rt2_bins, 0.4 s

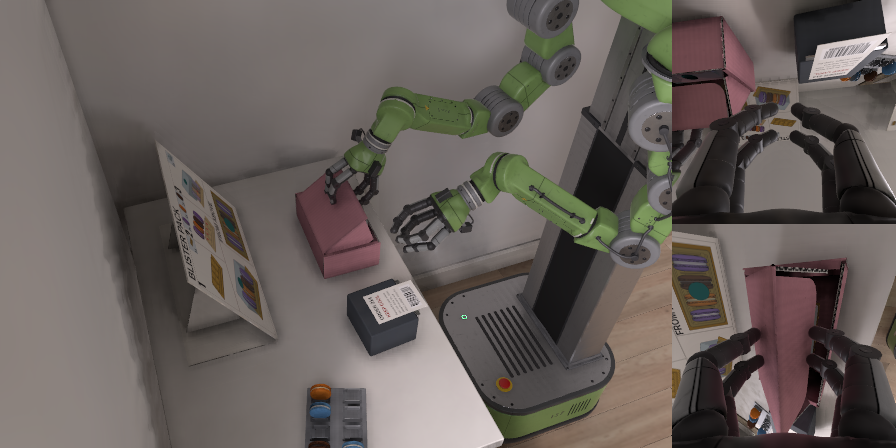R 550 -143 120, 48 0 -87, -87 -1 -48, 52, tips 18 -33 146, 18 35 146, -18 35 146, -18 -32 146. L 490 59 162, 88 0 -47, 6 99 12, 13, tips 18 15 147, 18 -14 147, -18 -15 147, -18 15 146. Base. Camera 935 898 1192, -23 -65 -72, -94 33 0

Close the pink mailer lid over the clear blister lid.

0 124 128 123 129 117 128 154 128 128 128 128 128 128 128 129 128 128 128 128 128 128 128 128 128 128 227 128 128 128 128 128 128 128 128 128 128 128 128 128 128 128
